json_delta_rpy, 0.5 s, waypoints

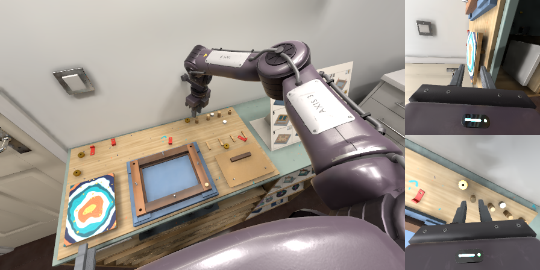R 671 -199 82, 12 7 -99, 51 -86 0, 26. L 277 265 51, 99 0 -17, -17 0 -99, 36. Base. Camera 125 -25 632, 58 -22 -78, -35 -94 0

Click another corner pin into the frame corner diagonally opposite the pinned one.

{"right": {"position": {"x": 1.2, "y": -0.7, "z": -31.7}, "rotation": {"roll": -0.1, "pitch": 0.1, "yaw": -0.3}}, "left": {"position": {"x": 0.3, "y": 0.4, "z": -0.2}, "rotation": {"roll": 0.1, "pitch": -0.5, "yaw": 0.4}}, "base": {"forward": 0.0, "left": -0.1, "turn_left": 0.0}}
